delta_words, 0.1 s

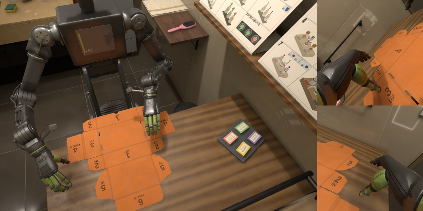R -352 834 258, 43 90 -5, 36 -22 -91, 96, tips 15 -12 123, 21 103 125, 4 106 125, -12 107 122, -28 104 102. L -17 832 482, 14 86 -50, 4 50 87, 96, tips 15 14 122, 21 -98 125, 4 -99 125, -12 -100 122, -28 -98 106. Base. Camera 1734, 2 81 59, 100 -3 0

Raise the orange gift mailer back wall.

R up 3 near 2 tipaway 7 ccw 2 tipright 6t500499500i500503499m500500500r500501500l500500500 L left 44 away 32 tipnear 1 cw 7 tipright 3 close 15t500486503i500503501m500502500r500503500l500500500 B500500500
